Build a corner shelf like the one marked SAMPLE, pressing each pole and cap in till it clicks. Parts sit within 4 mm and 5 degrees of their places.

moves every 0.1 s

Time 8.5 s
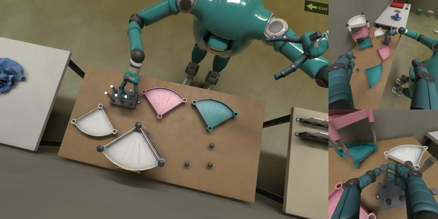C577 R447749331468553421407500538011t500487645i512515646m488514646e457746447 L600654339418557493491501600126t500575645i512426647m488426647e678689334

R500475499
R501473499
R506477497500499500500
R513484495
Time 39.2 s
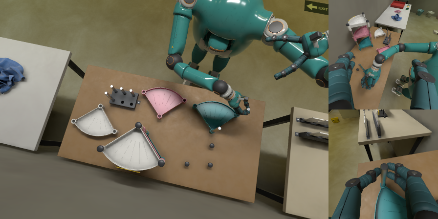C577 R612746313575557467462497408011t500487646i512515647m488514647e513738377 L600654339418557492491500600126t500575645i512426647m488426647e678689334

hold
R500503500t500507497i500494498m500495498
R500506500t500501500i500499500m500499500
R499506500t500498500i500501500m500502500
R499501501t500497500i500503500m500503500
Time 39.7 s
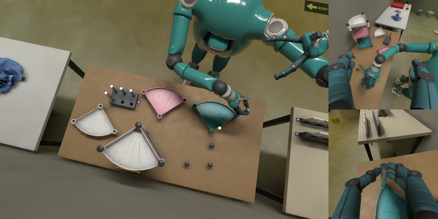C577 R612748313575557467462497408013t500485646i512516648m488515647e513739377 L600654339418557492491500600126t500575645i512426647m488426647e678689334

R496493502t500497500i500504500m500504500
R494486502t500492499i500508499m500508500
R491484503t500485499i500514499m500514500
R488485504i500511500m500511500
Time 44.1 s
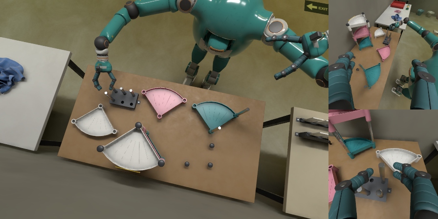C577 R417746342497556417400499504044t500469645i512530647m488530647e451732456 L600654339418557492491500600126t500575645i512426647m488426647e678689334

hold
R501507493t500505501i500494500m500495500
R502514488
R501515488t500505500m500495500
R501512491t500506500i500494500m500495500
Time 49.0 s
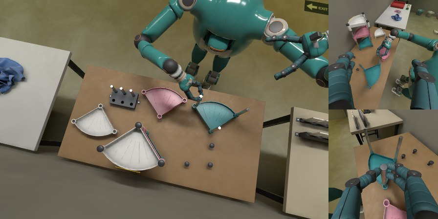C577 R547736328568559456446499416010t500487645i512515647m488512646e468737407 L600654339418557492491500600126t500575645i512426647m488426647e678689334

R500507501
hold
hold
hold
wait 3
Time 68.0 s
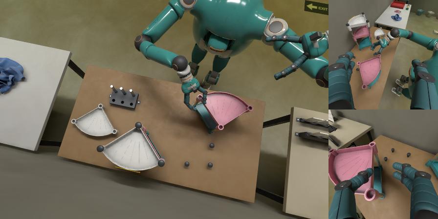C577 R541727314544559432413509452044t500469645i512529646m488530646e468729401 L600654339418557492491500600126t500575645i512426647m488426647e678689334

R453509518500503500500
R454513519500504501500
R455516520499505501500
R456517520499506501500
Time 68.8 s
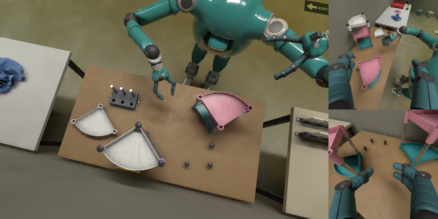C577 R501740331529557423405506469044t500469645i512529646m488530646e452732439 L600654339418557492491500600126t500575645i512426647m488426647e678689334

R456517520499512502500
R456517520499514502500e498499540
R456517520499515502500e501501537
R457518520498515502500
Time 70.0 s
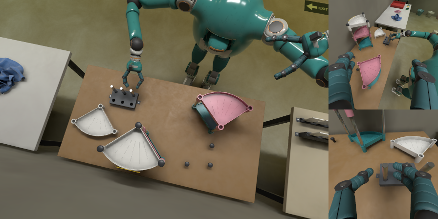C577 R451760350483553417402500520044t500469645i512529646m488530646e455735473 L600654339418557492491500600126t500575645i512426647m488426647e678689334

hold
hold
hold
hold
R498507493t500504500i500496500m500496500
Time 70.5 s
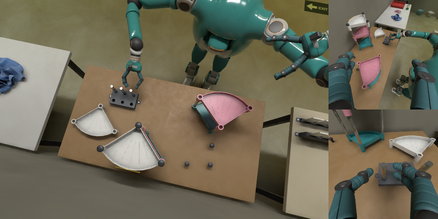C577 R451760350482553417402500521044t500469645i512529646m488530646e455736473 L600654339418557492491500600126t500575645i512426647m488426647e678689334

R497513488
R497514488t500504500m500496500
R497510491t500504500i500496500m500496500
R498505495t500504500i500496500m500496500
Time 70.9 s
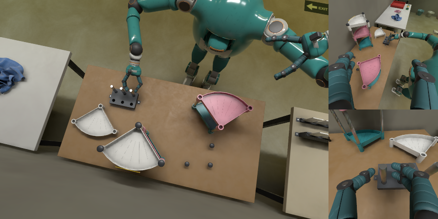C577 R449765345482553417402500521035t500473645i512525646m488526646e456740469 L600654339418557492491500600126t500575645i512426647m488426647e678689334

Rt500504500m500496500
Rt500504500i500496500m500496500
Rt500504500i500496500m500496500
Rt500504500m500496500
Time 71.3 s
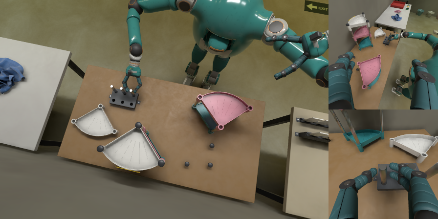C577 R449766345482553417402500521026t500478645i512521646m488521646e456741468 L600654339418557492491500600126t500575645i512426647m488426647e678689334

Rt500504500i500496500m500496500
Rt500504500i500496500m500496500
Rt500504501m500496501
Rt500504500i500496500m500496500
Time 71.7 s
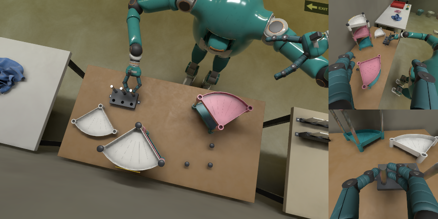C577 R449766345482553417402500521017t500483645i512517646m488517646e456741468 L600654339418557492491500600126t500575645i512426647m488426647e678689334

Rt500504500i500496500m500496500
Rt500501500i500501501m500495500
R500499500i500501500m500499500
R500492500t500507497i500496498m500496498
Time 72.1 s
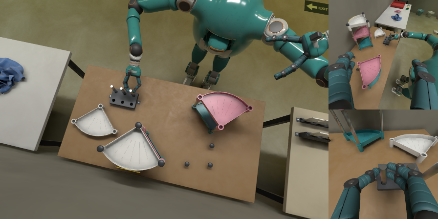C577 R449765345482553417402500521015t500484646i512517647m488514647e456740468 L600654339418557492491500600126t500575645i512426647m488426647e678689334

R500483500t500513494i500491496m500492496
R500476499t500512495i500491497
R501474499
R504476497500499500500
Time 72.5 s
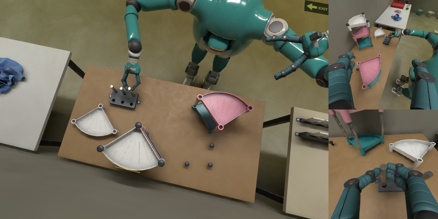C577 R450755345482553417402500521012t500486645i512515646m488514646e454735468 L600654339418557492491500600126t500575645i512426647m488426647e678689334

R510480495500497500500
R519481490500494500500
R527479485500492500500
R534477481500490500500
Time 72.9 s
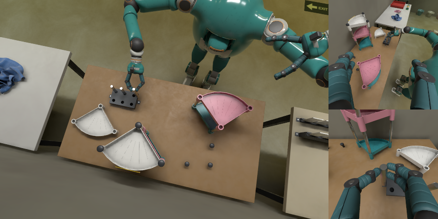C577 R459746340490553416401500512011t500486645i512515646m488514646e452731463 L600654339418557492491500600126t500575645i512426647m488426647e678689334

R538475479500487500500
R540474479500486500500
R540475479500485500500
R540475478501485500500
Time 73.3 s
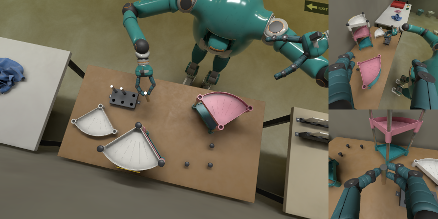C577 R478735331508554416400499490011t500486645i512515646m488513646e450729450 L600654339418557492491500600126t500575645i512426647m488426647e678689334

R540475478501485500500
R540475478500486500500
R540476478500487500500
R541476478500487500500
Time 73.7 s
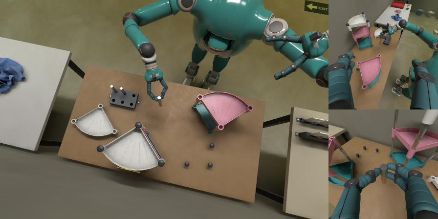C577 R496724322525555420405499470011t500486645i512515646m488513646e452726432 L600654339418557492491500600126t500575645i512426647m488426647e678689334

R541476479500488500500
R540476479500489500500
R540475479500490500500
R541475479500492499500
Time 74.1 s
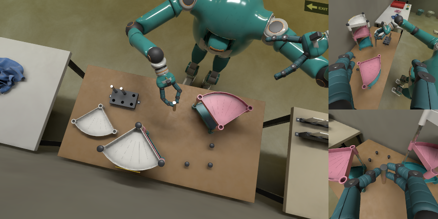C577 R514714313537555425411499454011t500486645i512515646m488513646e458722414 L600654339418557492491500600126t500575645i512426647m488426647e678689334

R541475479500493500500
R541474481500493500500
R542474482500494500500
R544478482500495500500
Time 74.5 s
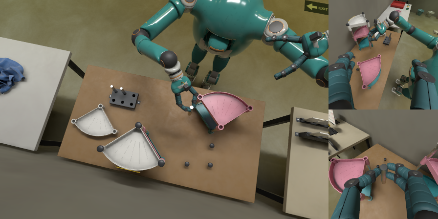C577 R533703305545556430416499446011t500486645i512515646m488513646e468714397 L600654339418557492491500600126t500575645i512426647m488426647e678689334

R545481481500495500500
R546484480500496500500
R546487479500497500500
R546489478499498500500
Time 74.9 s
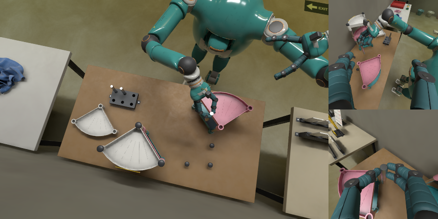C577 R554696296549556433419499441011t500486645i512515646m488513646e482707384 L600654339418557492491500600126t500575645i512426647m488426647e678689334

R545492478499498500500
R540498481t500511496i500490497m500493498
R533504484t500510496i500491497m500494498
R523511489
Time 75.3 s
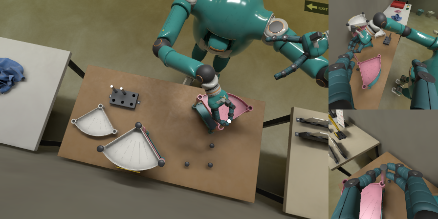C577 R570696289550556434420499440011t500486645i512515646m488513646e497702376 L600654339418557492491500600126t500575645i512426647m488426647e678689334

R513516494500499500500e510512495
R505517497
R501514499
hold
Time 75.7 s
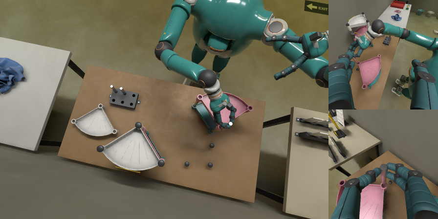C577 R573703288550556434421499439011t500486645i512515646m488513646e499707375 L600654339418557492491500600126t500575645i512426647m488426647e678689334

R500502501
R500500500
hold
hold
hold
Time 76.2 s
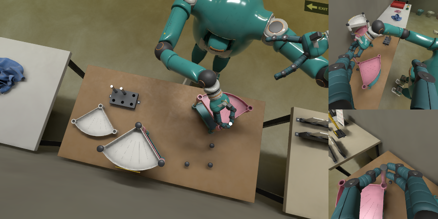C577 R573703288550556434421499439011t500486645i512515646m488513646e499707375 L600654339418557492491500600126t500575645i512426647m488426647e678689334

hold
R500500502501500501500
R500501503502500503500
R501504502502500503500
R501507502502500502500
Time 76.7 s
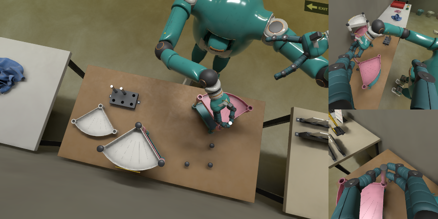C577 R573704288548559435421498439011t500486645i512515646m488513646e499706375 L600654339418557492491500600126t500575645i512426647m488426647e678689334

R500509501
R500509500500500501500
R500510500
R500511501
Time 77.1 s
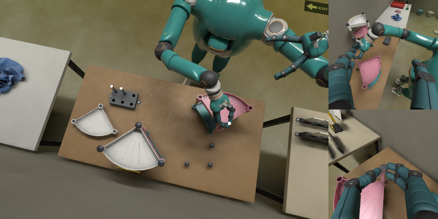C577 R573708289548560436421497439011t500486645i512515646m488513646e499708375 L600654339418557492491500600126t500575645i512426647m488426647e678689334

R499511500
R500509500
R500505500
hold
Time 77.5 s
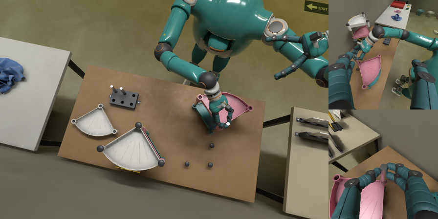C577 R573711289548560436421497439011t500486645i512515646m488513646e498710375 L600654339418557492491500600126t500575645i512426647m488426647e678689334

hold
Rt500507497i500493498m500496499
R500501500t500502499i500498499m500499499
Rt500499500i500501500m500501500
Rt500498500i500502500m500502500
Rt500497500i500503500m500503500
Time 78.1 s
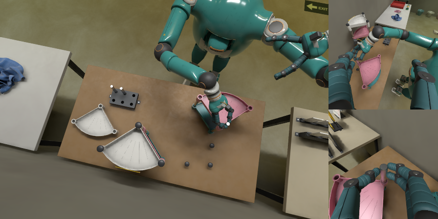C577 R573712289547560436421497439015t500484645i512517647m488514646e498710375 L600654339418557492491500600126t500575645i512426647m488426647e678689334

R500498500t500496500i500504500m500505500
R500486500t500493500i500506500m500507500
R499474499t500494500i500504500m500506501
R494476495t500495500m500505501
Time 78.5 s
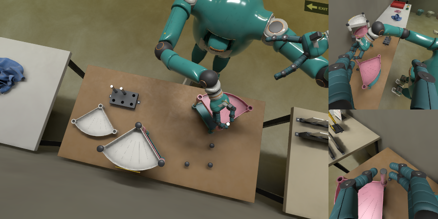C577 R572705288548560436421497439027t500478645i512522647m488521646e499706375 L600654339418557492491500600126t500575645i512426647m488426647e678689334

R488487490i500501500
R488498490
R492505493
R495511497501501500500
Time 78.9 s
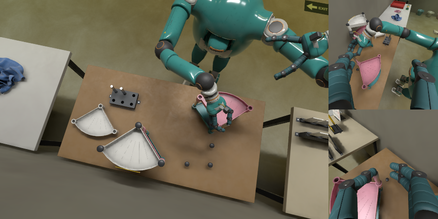C577 R568705285548560436421497439030t500476645i512523647m488523647e499704375 L600654339418557492491500600126t500575645i512426647m488426647e678689334

R497515499502501501500
R498517499503500501500
R497522498504500502500t500499501
R497523497t500497502
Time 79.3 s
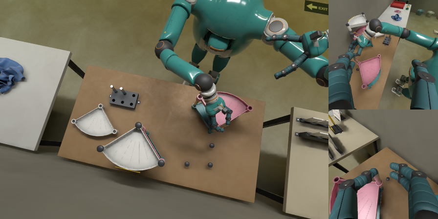C577 R568706285548561437421499439027t500478644i512523647m488523647e499705375 L600654339418557492491500600126t500575645i512426647m488426647e678689334

R497520497
R498508498500501503500t500496503
R500497499498500502500t500496503
R503491500t500496502
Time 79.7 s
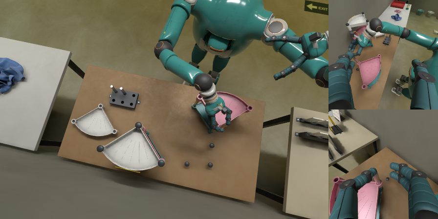C577 R568705285548560436421499439030t500475646i512523647m488523647e499706375 L600655338418557493491500600126t500575645i512426647m488426647e678689334

R506489502
R511494509t500500499
R514505512t500502499
R510521508
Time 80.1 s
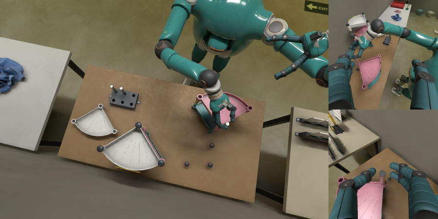C577 R572705289548560436421497439031t500475646i512523647m488523647e499704375 L600654339418557492491500600126t500575645i512426647m488426647e678689334

R504531502
R500523500
R500508500
hold
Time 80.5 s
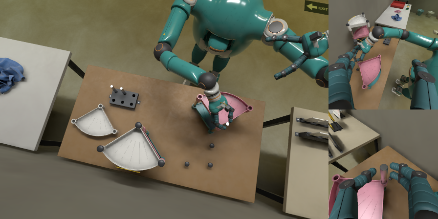C577 R573712289548560436421497439030t500476646i512523647m488523647e498710375 L600654339418557492491500600126t500575645i512426647m488426647e678689334

hold
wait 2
R500501500t500506500i500495500m500495500
R500502500e501505500
Rt500506500i500495500m500495500
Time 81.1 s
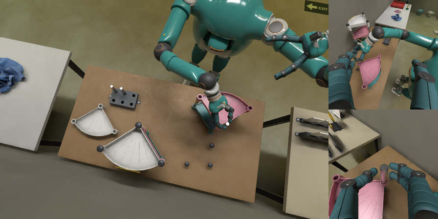C577 R573712288548560436421497439023t500480646i512520647m488520647e498710375 L600654339418557492491500600126t500575645i512426647m488426647e678689334

Rt500506500i500495500m500495500
Rt500506500i500495500m500495500
Rt500506500i500495500m500495500
Rt500501500i500499500m500499500
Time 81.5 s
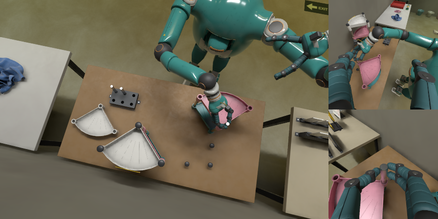C577 R573713288548560436421498439014t500485646i512516647m488516647e498711375 L600654339418557492491500600126t500575645i512426647m488426647e678689334

Rt500505497i500496498m500496498
Rt500510495i500492497m500492497
R500500500t500514494i500489496m500489496
R500497500m500490496
R500494500
R500495500
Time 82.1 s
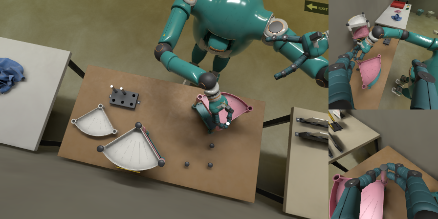C577 R573712288548560436421498439011t500486645i512515646m488514646e498710375 L600654339418557492491500600126t500575645i512426647m488426647e678689334

hold
hold
R500502500t500510496i500493497m500493497 L500494501
R500505500t500503499i500498499m500498499 L499487503
